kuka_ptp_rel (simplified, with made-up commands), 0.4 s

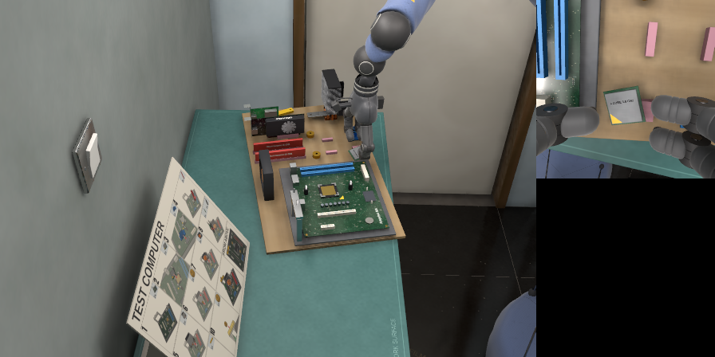R joints 129 29 -125 109 -65 25 -118, 740 -143 840, 4 0 -100, 23 -97 1, 42, tips 0 -33 160, 15 30 160, -15 32 161. Torso joints 425. Base. Camera 830 1217 1939, 8 -74 -67, -100 -9 -3

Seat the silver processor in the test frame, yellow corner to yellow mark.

PTP_REL {A1 -0.48, A2 -2.77, A3 2.20, A4 0.96, A5 -5.89, A6 -4.51, A7 35.76}
GRIP(39.1)
SET_thumb({thumb_x 0.0, thumb_y 1.0, thumb_z -0.3})
SET_middle({middle_x 0.0, middle_y -0.2, middle_z -1.0})
SET_torso({t1 -0.8})
